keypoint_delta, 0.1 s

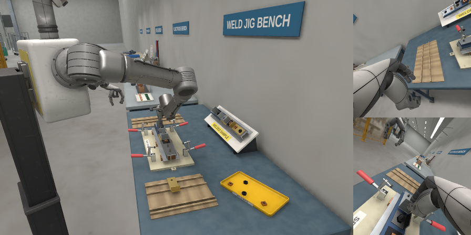R -122 537 1337, -7 97 22, -24 -23 94, 0, tips 18 46 133, 18 58 135, 7 48 68, -12 47 60. L -439 463 1533, 0 100 0, -72 0 -70, 50, tips 13 -18 134, 26 -83 136, 7 -84 136, -11 -44 71. Base. Camera 649, -1 36 93, 100 3 0

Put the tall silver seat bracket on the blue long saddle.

R500505499t504537479i509459472m500500500r500500500 L500500500503500503497500497t500500500m500499500r500500499 B500500500
